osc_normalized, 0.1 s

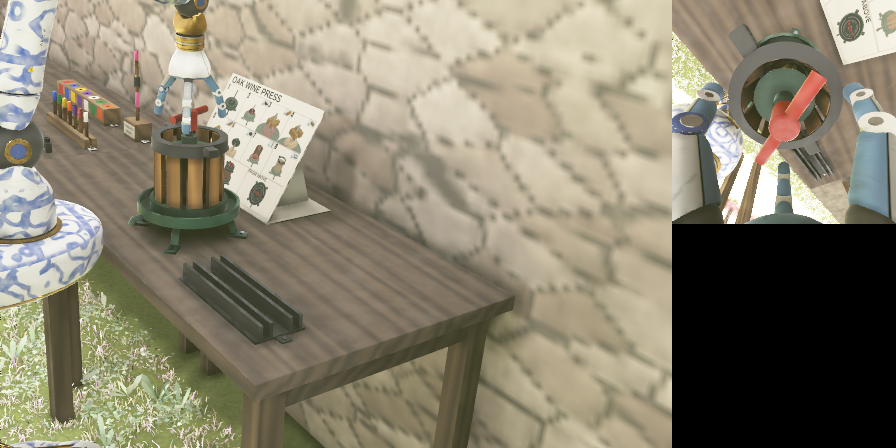R 454 58 274, 2 4 -100, 47 -88 -3, 142, tips 0 -81 147, 69 40 147, -70 40 147. Base. Camera -359 -1486 764, 58 72 -39, 80 -60 8

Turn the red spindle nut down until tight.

[0.033, -0.016, 0.006, -0.019, 0.003, 0.000, -1.00, 0.000, 0.000, 0.000, 0.000, 0.000, 0.000, 0.006, 0.001, -0.001, 0.000, 0.000, 0.000]
